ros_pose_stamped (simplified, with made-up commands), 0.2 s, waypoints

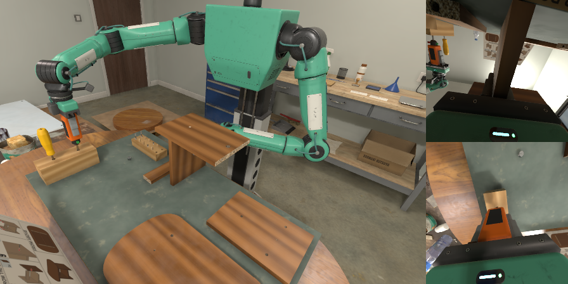R 681 -343 351, -1 0 -100, 5 100 0, 42. L 430 25 298, 100 -8 1, 8 100 -1, 16. Base. Camera 970 472 772, -71 -47 -53, -59 81 6
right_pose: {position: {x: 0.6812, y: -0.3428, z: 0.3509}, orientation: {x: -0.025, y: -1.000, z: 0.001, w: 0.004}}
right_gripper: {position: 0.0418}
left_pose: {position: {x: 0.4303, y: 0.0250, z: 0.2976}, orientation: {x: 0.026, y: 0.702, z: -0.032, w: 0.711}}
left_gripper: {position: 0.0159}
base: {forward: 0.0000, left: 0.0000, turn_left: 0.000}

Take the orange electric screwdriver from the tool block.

right_pose: {position: {x: 0.6808, y: -0.3428, z: 0.3865}, orientation: {x: -0.025, y: -1.000, z: 0.000, w: 0.006}}
right_gripper: {position: 0.0317}
left_pose: {position: {x: 0.4302, y: 0.0255, z: 0.2982}, orientation: {x: 0.029, y: 0.698, z: -0.029, w: 0.715}}
left_gripper: {position: 0.0000}
base: {forward: 0.0000, left: -0.0001, turn_left: 0.000}
